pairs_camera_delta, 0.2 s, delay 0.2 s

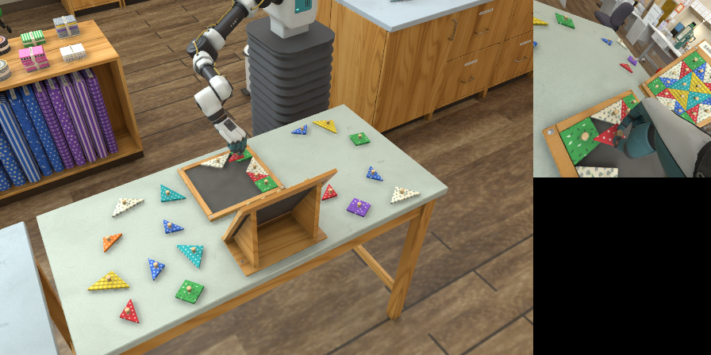R -106 -96 1741, 2 74 68, 84 36 -42, 2, tips 15 34 124, 16 58 125, 7 44 67, -10 41 59, -22 41 53. Base. Camera 1182, -2 -74 -68

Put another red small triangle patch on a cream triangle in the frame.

position x=-27 y=+8 z=+20 rotation rx=+0.2 ry=-3.3 rz=-3.1 grip=-2 thumb thumb_x=+1 thumb_y=+6 thumb_z=-1 index index_x=+1 index_y=-5 index_z=-1 middle middle_x=+0 middle_y=+0 middle_z=+0 ring ring_x=+0 ring_y=+0 ring_z=+0 little little_x=+0 little_y=+0 little_z=+0 | base forward=+0 left=+0 turn_left=+0.0
